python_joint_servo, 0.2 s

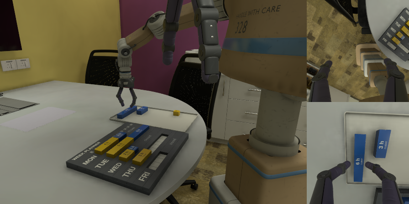R joints 79 52 -128 40 -51 28 -51, 371 -614 57, 0 0 -100, -79 62 0, 36, tips 0 -27 146, 0 26 146. L joints 128 25 -103 107 -84 33 -100, 359 197 369, 0 0 -100, 0 -100 0, 126, tips 0 75 146, 0 -74 147. Torso joints 545. Base. Camera 454 455 399, -20 -93 -30, -98 21 -1
right.servo_j([1.387, 0.907, -2.228, 0.698, -0.885, 0.491, -0.893])
right.gripper.move(0.036)
right.move_thumb(0.000, -0.027, 0.146)
right.move_index(0.000, 0.026, 0.146)
left.servo_j([2.226, 0.441, -1.798, 1.867, -1.459, 0.569, -1.750])
left.gripper.move(0.126)
left.move_thumb(0.000, 0.075, 0.146)
left.move_index(0.000, -0.074, 0.147)
torso.move(0.545)
base.move(0.000, 0.000, 0.000)

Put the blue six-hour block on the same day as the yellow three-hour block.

right.servo_j([1.396, 0.921, -2.218, 0.729, -0.892, 0.469, -0.889])
right.move_thumb(0.000, -0.026, 0.146)
